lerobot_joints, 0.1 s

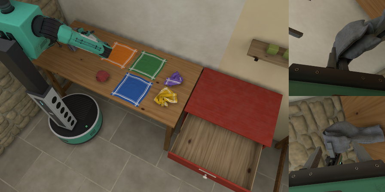R joints 29 37 -69 93 -63 16 -167, 518 -16 1019, 31 89 -34, -18 -30 -94, 78. L joints -17 -6 -5 96 109 -18 97, 525 105 1014, 93 -35 -4, 27 78 -57, 4. Torso joints 937. Base. Camera -707 -1181 2385, 48 20 -85, 33 -94 -4
{"right_j1.pos": 28.9, "right_j2.pos": 37.1, "right_j3.pos": -69.4, "right_j4.pos": 93.2, "right_j5.pos": -63.0, "right_j6.pos": 15.8, "right_j7.pos": -166.5, "right_grip.pos": 71, "left_j1.pos": -17.4, "left_j2.pos": -5.7, "left_j3.pos": -5.0, "left_j4.pos": 96.4, "left_j5.pos": 108.6, "left_j6.pos": -18.1, "left_j7.pos": 97.5, "left_grip.pos": 4, "t1.pos": 936.7, "forward.pos": 0.0, "left.pos": 0.0, "turn_left.pos": 0.0}

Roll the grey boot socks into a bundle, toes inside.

{"right_j1.pos": 33.6, "right_j2.pos": 37.8, "right_j3.pos": -75.2, "right_j4.pos": 94.1, "right_j5.pos": -67.4, "right_j6.pos": 12.9, "right_j7.pos": -158.6, "right_grip.pos": 71, "left_j1.pos": -17.4, "left_j2.pos": -5.9, "left_j3.pos": -4.6, "left_j4.pos": 96.0, "left_j5.pos": 108.8, "left_j6.pos": -18.5, "left_j7.pos": 96.9, "left_grip.pos": 0, "t1.pos": 938.6, "forward.pos": 0.0, "left.pos": 0.1, "turn_left.pos": 0.0}
